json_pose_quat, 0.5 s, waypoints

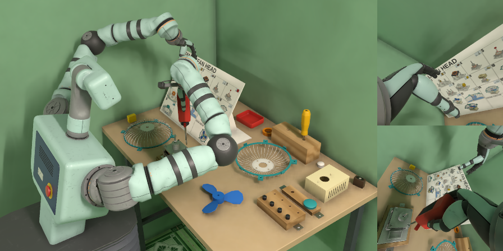R 493 26 256, -2 -1 -100, 56 83 -2, 36, tips 13 14 105, 21 63 105, 6 63 104. L 631 220 312, 0 0 -100, -94 -35 0, 81, tips 13 10 103, 18 -89 104, 3 -90 105. Base. Camera -168 -1111 1006, 43 73 -54, 84 -54 -5
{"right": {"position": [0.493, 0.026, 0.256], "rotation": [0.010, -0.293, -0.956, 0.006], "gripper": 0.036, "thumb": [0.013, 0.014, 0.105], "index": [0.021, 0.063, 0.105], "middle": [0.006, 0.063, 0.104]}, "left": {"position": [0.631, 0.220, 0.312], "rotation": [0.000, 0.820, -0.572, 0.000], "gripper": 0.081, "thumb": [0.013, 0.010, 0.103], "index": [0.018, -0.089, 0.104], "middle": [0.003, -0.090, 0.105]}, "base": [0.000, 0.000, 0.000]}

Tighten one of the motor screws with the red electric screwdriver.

{"right": {"position": [0.494, 0.025, 0.247], "rotation": [0.014, -0.293, -0.956, 0.010], "gripper": 0.021, "thumb": [0.016, 0.046, 0.095], "index": [0.019, 0.048, 0.102], "middle": [0.005, 0.047, 0.099]}}
